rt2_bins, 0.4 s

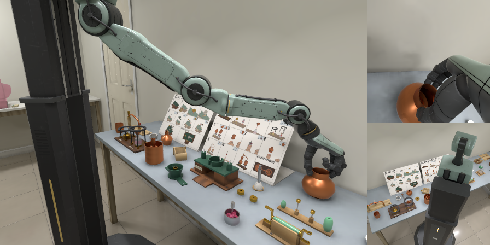R 868 -24 91, 0 0 -100, 100 0 0, 51, tips 20 22 148, 31 91 150, 8 92 150, -13 49 77. Base. Camera 433 -779 486, -9 96 -27, 100 9 -1

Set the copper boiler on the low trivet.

0 128 128 141 128 128 128 177 129 131 127 128 124 127 128 124 127 128 128 126 128 128 128
